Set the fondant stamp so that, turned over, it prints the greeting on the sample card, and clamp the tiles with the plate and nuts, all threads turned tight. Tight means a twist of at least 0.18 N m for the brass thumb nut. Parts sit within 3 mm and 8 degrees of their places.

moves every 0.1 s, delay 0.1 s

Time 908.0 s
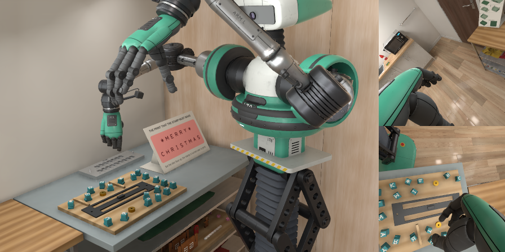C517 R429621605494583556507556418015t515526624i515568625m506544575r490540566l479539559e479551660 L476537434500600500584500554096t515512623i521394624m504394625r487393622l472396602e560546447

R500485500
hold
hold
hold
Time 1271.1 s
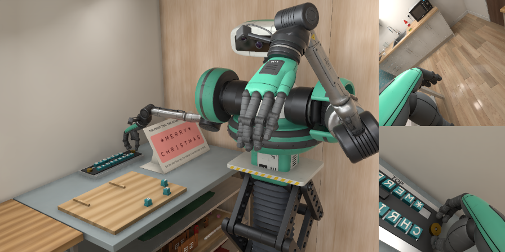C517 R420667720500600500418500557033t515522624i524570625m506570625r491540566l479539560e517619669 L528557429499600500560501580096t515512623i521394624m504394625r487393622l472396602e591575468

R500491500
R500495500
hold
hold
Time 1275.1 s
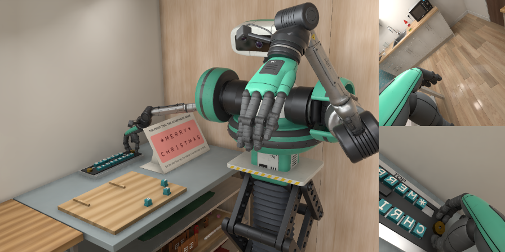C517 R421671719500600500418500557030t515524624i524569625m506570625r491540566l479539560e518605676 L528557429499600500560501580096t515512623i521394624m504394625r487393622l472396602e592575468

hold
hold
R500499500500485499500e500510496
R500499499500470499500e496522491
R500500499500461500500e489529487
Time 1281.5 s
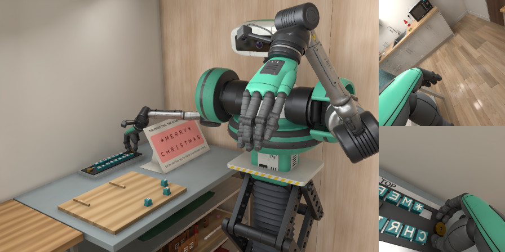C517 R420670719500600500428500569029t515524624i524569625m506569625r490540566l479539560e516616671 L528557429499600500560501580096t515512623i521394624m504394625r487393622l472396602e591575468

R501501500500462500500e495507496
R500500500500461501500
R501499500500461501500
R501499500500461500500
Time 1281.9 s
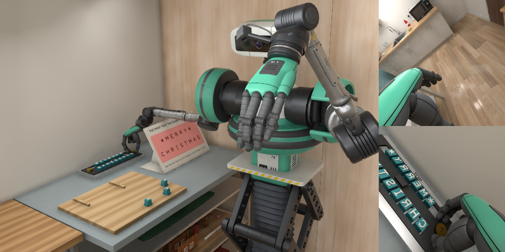C517 R420671718500600500403500523029t515525624i524569625m506569625r490540566l479539560e515619669 L528557429499600500560501580096t515512623i521394624m504394625r487393622l472396602e591575468

R501500499500461500500t500502500i500498500m500498500
R500500499500461500500t500505500i500496500m500495500
R500499499500463500500i500496500m500495500
R500499499500475500500t499500500i500496500m500495500
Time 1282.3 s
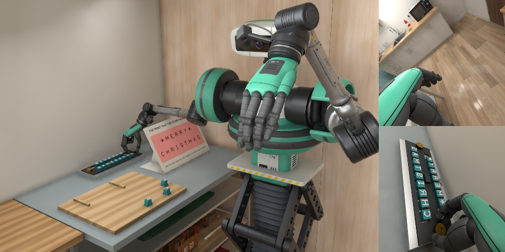C517 R421671718500600500404500470024t516526625i524566625m506566625r490540566l479539560e504614671 L528557429499600500560501580096t515512623i521394624m504394625r487393622l472396602e591575468

R500499500500489500500i500496500m500495500
Ri500495500m500495500
Ri500495500m500495500
R500500500500501500500i500495500m500500499
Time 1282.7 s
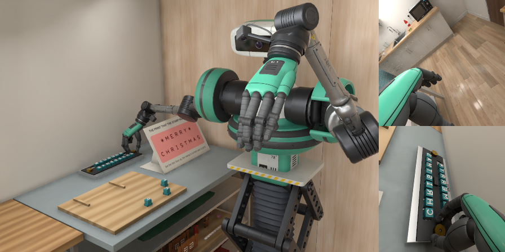C517 R421671718500600500410500456021t516525625i524560625m506561626r490540566l479539560e494609671 L528557429499600500560501580096t515512623i521394624m504394625r487393622l472396602e591575468

R500500500500503500500i500495500m500500499
R500501501501514500500i500495500
R500501501501528499500i500495500
R500501501500536500500t499506499i499499499m500499499
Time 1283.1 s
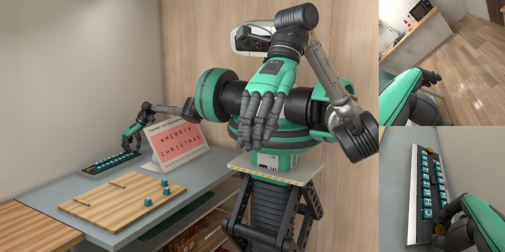C517 R420671718500600500405501467019t516525625i524555626m506561625r490540566l479539560e498611671 L528557429500600500560500580096t515512623i521394624m504394625r487393622l472396602e591575468

R500500501500538501500t501512497i499496498m500496498r500500498l500500498
R500501501500539501500t502518496i498494497m500492497r500500497
R499501501500539500500t503518495i498491496m499490496l501500497
R500500501500538500500r500500497e514508496
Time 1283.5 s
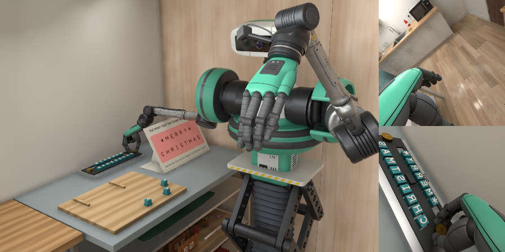C517 R420671718500600500402500520015t515528624i524555625m507562625r490540564l479539558e513617670 L528557429499600500560501580096t515512623i521394624m504394625r487393622l472396602e591575468

R500500501500538500500r500500497l501501497
R500500501500539500500r500500497
R501500501500539500500i498492497m500489496r500500497l500500498
R501500501500539499500r500500497l500500498
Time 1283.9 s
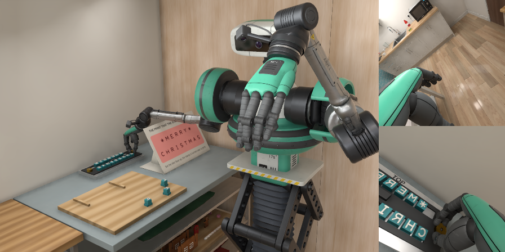C517 R420671719500600500425500566013t515529624i524554625m505562625r491540561l479540555e516620668 L528557429500600500560501580096t515512623i521394624m504394625r487393622l472396602e591575468

R502501500500539499500
R502501500500539499500t502514496m500490496r499501498l500501498
R502501500500538499500t502511497i498494498m500492497
R503501499499526499500t500504499i499497499m500497499r500501500l501500500
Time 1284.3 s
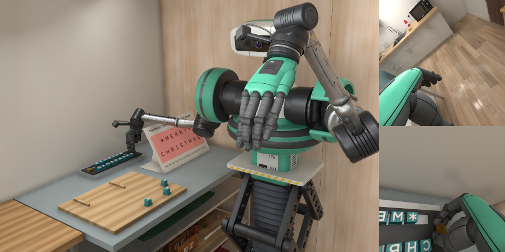C517 R420671719499600501469499595013t516530624i524554625m506563626r490540558l479541552e510624665 L528557429500600500560501580096t515512623i521394624m504394625r487393622l472396602e591575468

R503500499499512499500t500499500i500500499m499500500r501499501l500499501
Rt500498500i500501500m499500500
Rt500497500m500501500
R502501499t500497500i499501500m500501500
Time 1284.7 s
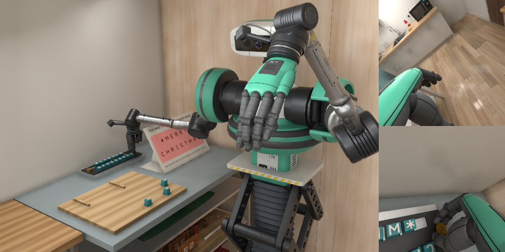C517 R420670719499600501485499599017t516529624i525557625m505565626r491540559l479540553e505625663 L528557429500600500560501580096t515512623i521394624m504394625r487393622l472396602e591575468

Rt500495500i500505499m500504499r500500501l500500501
Rt499495500i500511499m501505499r499500502l500500502
Rt499494501i499513499m501504499r499501505
Rt499494501i499508500m501501500l500500502
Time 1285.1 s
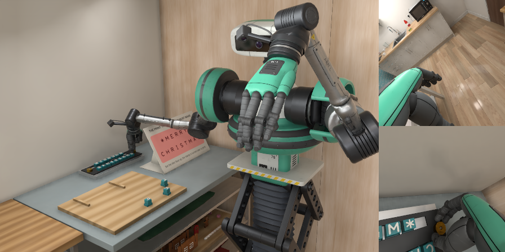C517 R420670719500600500485499599026t516527623i525565625m506570625r490539560l478540555e504625663 L528557429499600500560501580096t515512623i521394624m504394625r487393622l472396602e591575468

Rt499493501i499502501m500499500r500501503
Rt498493501i500498501r500500502l500500502
Rt498492501r500500502
Rt498491501i500499500l500500502
Rt498491501r500500501
Rt498490501
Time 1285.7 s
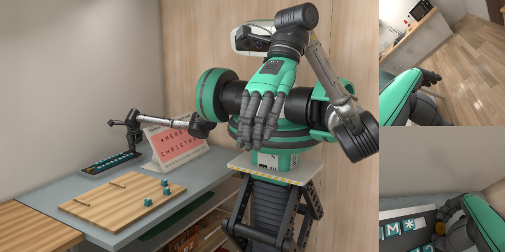C517 R420670720500600500485500599029t516525624i524569626m506569625r490540566l478540558e504625663 L528557429499600500560501580096t515512623i521394624m504394625r487393622l472396602e591575468

Rl501500501e502496504
Rt498489501e504488510
Re505482515
Rt498488501l500499501e505479516
Re504478515
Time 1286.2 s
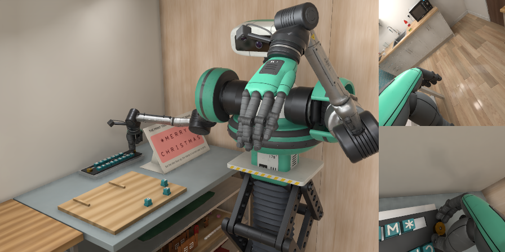C517 R420671720500600500485500599029t516525624i524569626m506569625r490540566l479540559e506621666 L528557429499600500560501580096t515512623i521394624m504394625r487393622l472396602e591575468

R501500498t497487501
hold
Rt497487501
Rt497487501
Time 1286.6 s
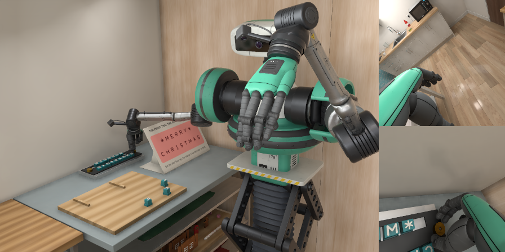C517 R420671720500600500485500599030t516524624i524569626m506569625r490540566l479539560e507615670 L528557429500600500560501580096t515512623i521394624m504394625r487393622l472396602e591575468

Rt496486501
hold
R501500497500493500500t496486501e504503500
R501500496499476500500t496486501e517513495
R502500495499461499500t496485501e526513495
R502499496500455500500e525511496
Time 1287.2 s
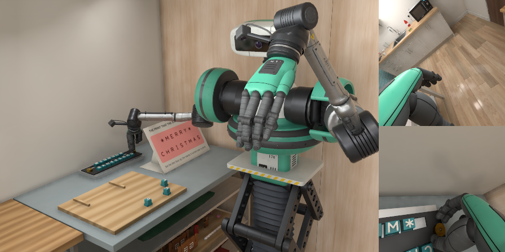C517 R420671720500600500473500596034t514520625i524569625m506569625r490540566l479539560e509617669 L528557429500600500560501580096t515512623i521394624m504394625r487393622l472396602e591575468

R501499499500454500500t501502500e519503500
R500500500499454501500t502512499e511503499
R499500501499454501500t503514499e503499500
R500500500499454501500
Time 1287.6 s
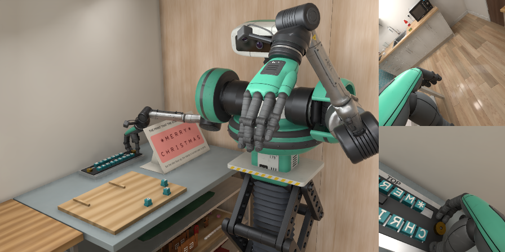C517 R421670718501600500422501563039t513515625i524569626m506569625r490540566l479539560e517620668 L528557429499600500560501580096t515512623i521394624m504394625r487393622l472396602e591575468

R500499499500454501500
R501499499500455501500
R500499500499455501500t500504500i500495500m500496500
R500499500499457501500t500504500m500495500
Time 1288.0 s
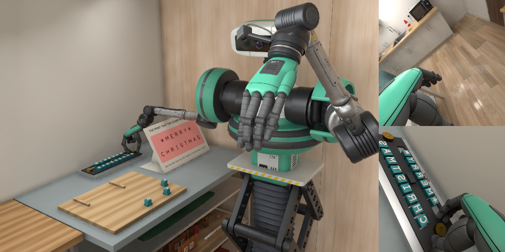C517 R421671718501600501400501505030t515524624i524569625m506569625r490540566l479539560e512616670 L528557429499600500560501580096t515512623i521394624m504394625r487393622l472396602e591575468

R499499499499462501500t500504500i500494500m500495500
R500499499500476501500t500499500i500494500m500495500
Rt499500500i500494500m500495500
Ri500494500m500495500
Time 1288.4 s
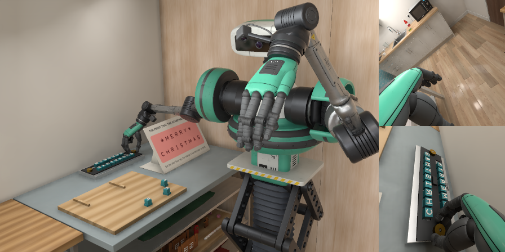C517 R421670718500600499410499457022t516525625i524562626m506563625r490540566l479539560e496609671 L528557429499600500560501580096t515512623i521394624m504394625r487393622l472396602e591575468

R500500501500501499500i500494500m500497500
R500500501500502499500i500494500m500500499
R500500501500505499500t499504499m500498499
R500501501501519500500t500511498i499497498m500495498r500500499l500500499
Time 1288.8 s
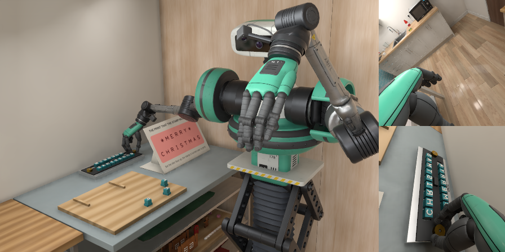C517 R421670718500600500410500456018t516524625i524555626m506561626r490540566l479539560e495609671 L528557429499600500560501580096t515512623i521394624m504394625r487393622l472396602e591575468

R500501501501533500500t500515496i498496497m500492497r500500497l501500497
R500501501500542500500t500516496i498495497
R499500501500544500500t501516496i498493498m499491497r500500497l501501497
R499500501500545501500t501516496i498492497m499490496r500500497l501501497e529511497
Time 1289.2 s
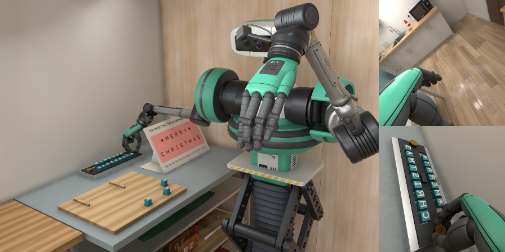C517 R421671718501600500400501493015t516528624i524555625m506561625r490540564l479539557e509615671 L528557429499600500560500580096t515512623i521394624m504394625r487393622l472396602e591575468

R500500501500545501500t501517495m499489495r500500497
R500501501500545500500t501518495i498491496m500488495r500500497l500500498
R501500501500545499500r500500497l500500498
R501500501500546499500
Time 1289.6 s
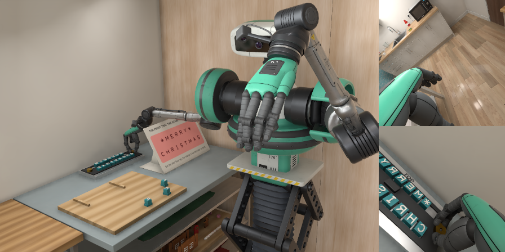C517 R420671718500600500414500552014t515529624i524554625m506561626r490540560l479540554e517619669 L528557429500600500560500580096t515512623i521394624m504394625r487393622l472396602e591575468

R502501501500546500500t503517495i498492497r500501498l500501498
R502501500500546499500
R502500499500542499500t502512497i498494498m499490496
R502500499500528498500t500504499i499497499m500496499l500500501
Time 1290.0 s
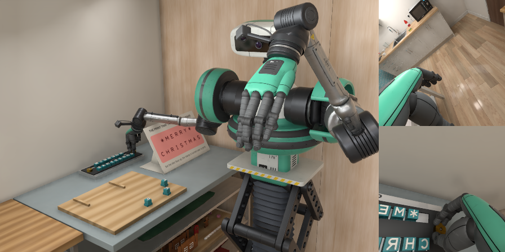C517 R420671719499600500461499592013t515530624i525554625m507562626r491541557l479541552e511623666 L528557429500600500560501580096t515512623i521394624m504394625r487393622l472396602e591575468

R502501499500509499500t499499500i500500499m500499500r500499501l500499501
R502500498499485499500t499498500i500501500m500501500
R502500498499466499500t500498500i500501500
R502500498499456499500t500497500i499501500m500502500
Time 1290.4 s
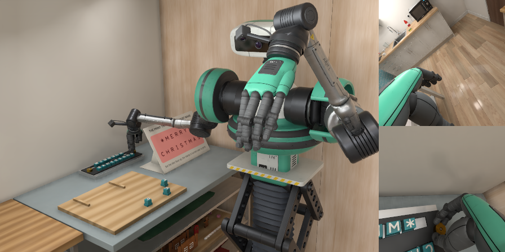C517 R420670719499600501476499597017t515528624i525556625m506564626r491540558l478540553e507624665 L528557429500600500561501580096t515512623i521394624m504394625r487393622l472396602e591575468

R501500499499455500500t500494500i500506499m500505499r500500501l501500501
R500500499499455500500i499511499m500506499r500500503l501499502
R501500499499454500500t500498500i499512499m500504499r500500504l500499505
R501499500499454500500t500502500i499507500m500501499
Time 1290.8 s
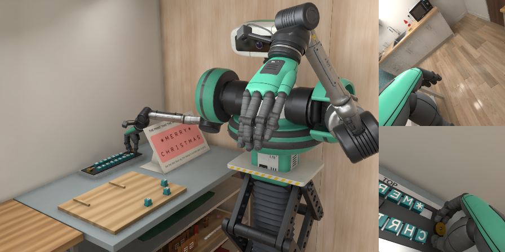C517 R421671718501600500426500567028t515523624i525563625m506569626r491540560l479539554e516621668 L528557429499600500560501580096t515512623i521394624m504394625r487393622l472396602e591575468

R500499500499454501500t500502500i500501501m500499500
R500499500499454501500r500500502l500500502
R500499500499454501500t500503500i500499500m500498500r499500504
R500499499499456501500t500505500i500494500m500495500
